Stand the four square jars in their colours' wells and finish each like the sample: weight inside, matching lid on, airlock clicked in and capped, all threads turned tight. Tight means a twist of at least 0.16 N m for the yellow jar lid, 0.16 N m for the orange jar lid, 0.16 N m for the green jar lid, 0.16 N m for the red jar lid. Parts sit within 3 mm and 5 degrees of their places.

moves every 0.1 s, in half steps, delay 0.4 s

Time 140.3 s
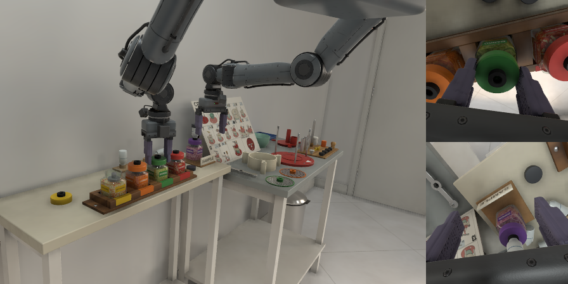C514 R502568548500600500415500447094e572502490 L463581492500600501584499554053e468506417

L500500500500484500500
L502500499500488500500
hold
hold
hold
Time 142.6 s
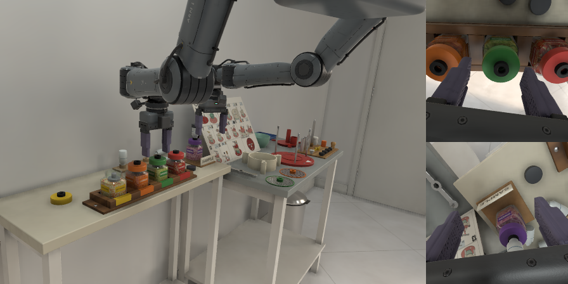C514 R502568548500600500415500447094e572502490 L461574491501600501567498574066e488512420

L437492459498412501500e509514463
L425502449498398501500
L424512450500396500500
L424516451500398500500
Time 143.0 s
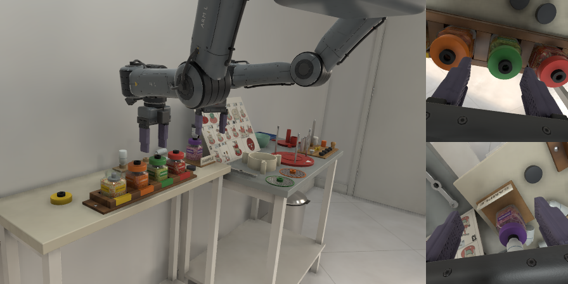C514 R503568548500600500415500447094e571502490 L459570490501600501553499585066e496513421

L424518451498398501500
L426518451498398501500
L427518452501398502500
L426518451501398502500
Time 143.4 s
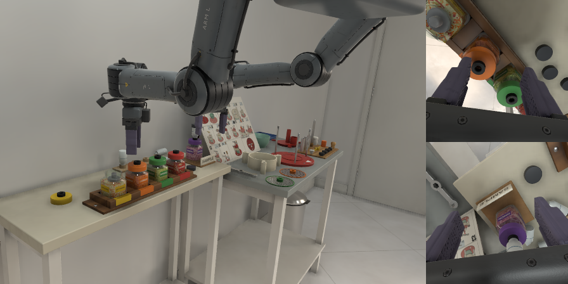C514 R502568548500600500415500447094e572502490 L446570481501600501492500600066e496515414

L424518451498398501500
L425520453498396501500
L429526456500398500500
L442542461500402500500
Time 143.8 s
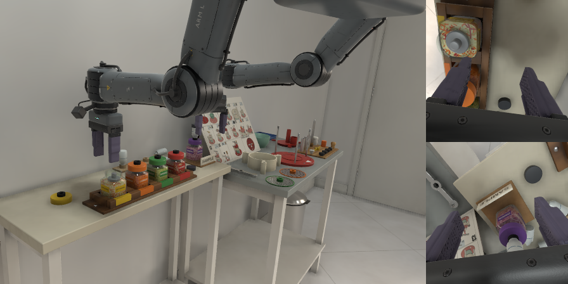C514 R503568548500600500415500447094e572502490 L428575469501600501417500556066e490516408

L454554468498410501500
L474554481498432501500
L490546493500458500500
L500528500501482502500
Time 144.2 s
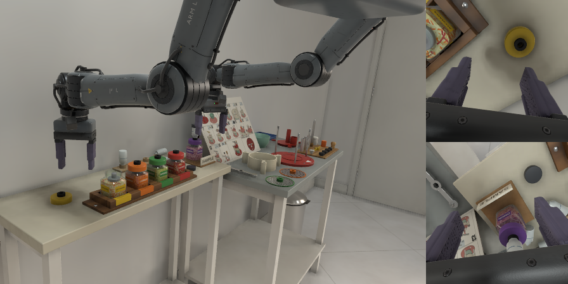C514 R502568548500600500415500447094e572502490 L411580458501600501402501479066e484515406

L501508502
L501500502500500500500
hold
hold
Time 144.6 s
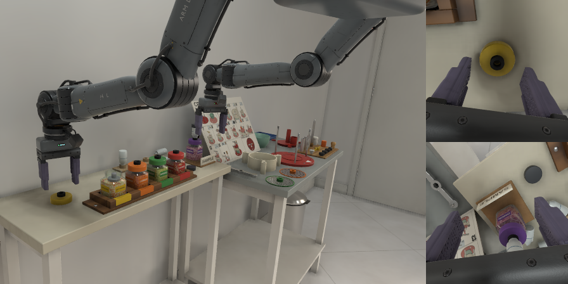C514 R502568548500600500415500447094e572502490 L404591453501600500427501432066e479513408

hold
L502520499
L504538498
L504538498
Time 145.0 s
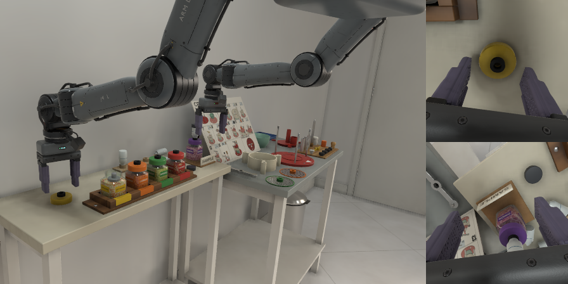C514 R503568548500600500415500447094e572502490 L404592454501600501428501430066e479513409

L500528500
L498514501
L497504499
hold
